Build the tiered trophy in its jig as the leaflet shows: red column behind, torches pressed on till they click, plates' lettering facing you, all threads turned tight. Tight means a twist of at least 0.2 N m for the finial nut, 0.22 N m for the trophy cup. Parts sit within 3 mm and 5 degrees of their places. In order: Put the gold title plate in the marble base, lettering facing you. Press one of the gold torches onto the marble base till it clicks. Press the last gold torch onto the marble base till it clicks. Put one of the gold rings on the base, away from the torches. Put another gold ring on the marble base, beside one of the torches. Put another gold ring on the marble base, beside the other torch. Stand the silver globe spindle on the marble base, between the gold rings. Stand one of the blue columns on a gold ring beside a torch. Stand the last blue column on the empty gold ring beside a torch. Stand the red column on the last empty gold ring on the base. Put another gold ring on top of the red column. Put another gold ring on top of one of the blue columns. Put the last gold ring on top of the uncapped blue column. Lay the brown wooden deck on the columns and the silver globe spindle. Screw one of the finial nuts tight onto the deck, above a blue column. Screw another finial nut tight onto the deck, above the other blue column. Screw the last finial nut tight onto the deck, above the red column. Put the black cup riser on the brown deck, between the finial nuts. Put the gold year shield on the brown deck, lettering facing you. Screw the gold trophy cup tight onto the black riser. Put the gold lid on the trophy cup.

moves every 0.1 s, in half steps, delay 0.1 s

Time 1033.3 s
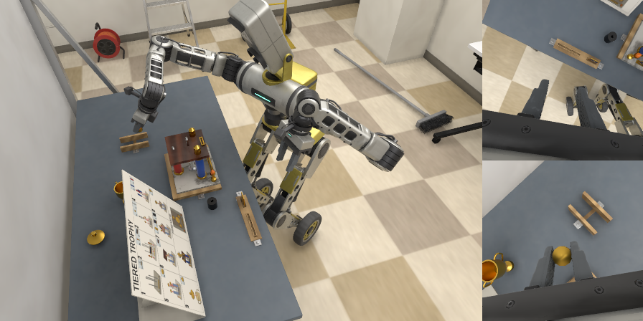C547 R397731505451586511523500597024e414683568 L526707434474595485451500587042e599695433

R593496449e527464432
R591492450e536454432
R588492451e543454433
R570506462e535470443
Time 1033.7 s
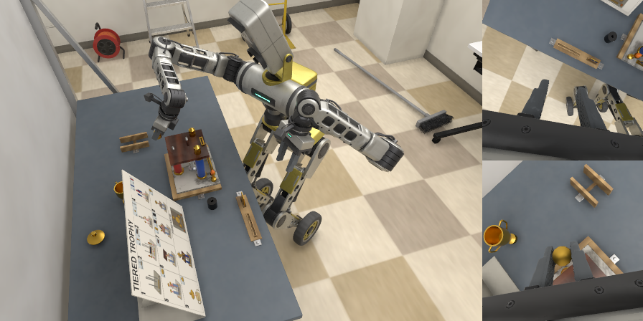C547 R417730493451586511523500597024e421675553 L526707434474595485451500587042e599695433

R549518472
R526522485
R508520494
R500512500
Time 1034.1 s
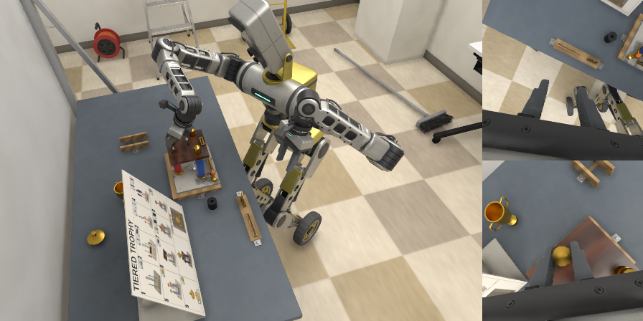C547 R426733488451587511523500597024e424674547 L526707434474595485451500587042e599695433

hold
hold
hold
R500502500
R497506499
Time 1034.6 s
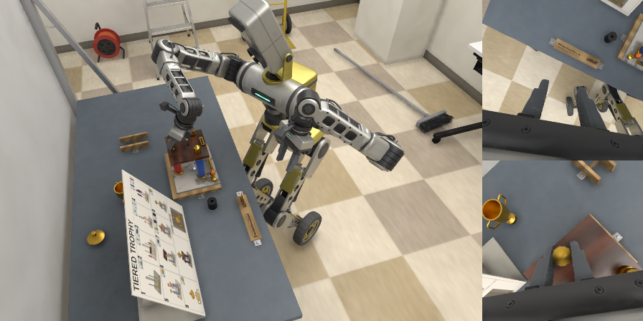C547 R426734488451587511523500597024e423675547 L526707434474595485451500587042e599695433

R497510499
R497510499
R500510500
hold
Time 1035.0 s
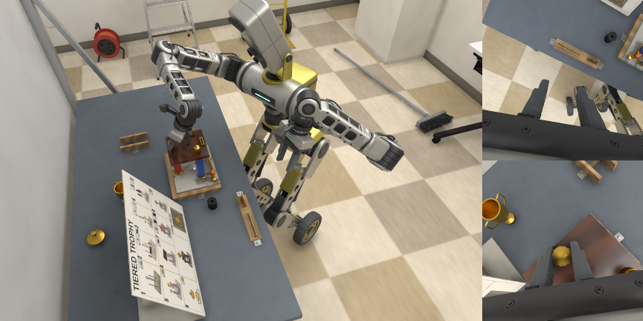C547 R426736488451587511523500597024e423675546 L526707434474595485451500587042e599695433

R500502500
hold
hold
R500502500500500500510
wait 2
